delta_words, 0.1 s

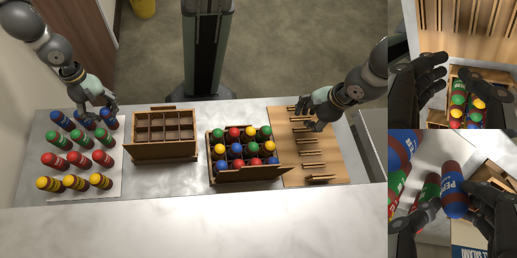R -277 636 324, 19 96 -21, 76 0 65, 35, tips 0 -23 144, 23 20 145, 0 29 147, -23 18 145. L 347 598 296, -1 99 15, 6 15 -99, 15, tips 0 17 145, 23 -15 146, 0 -15 146, -23 -15 146. Base. Camera 769, 1 92 39, 100 -1 0

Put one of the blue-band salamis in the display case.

R right 25 up 22 near 20 tipaway 0 close 15t500506498i500499500m500490498r500502500 L right 0 open 1t500500500i500500500m500500500r500500500 B500500500
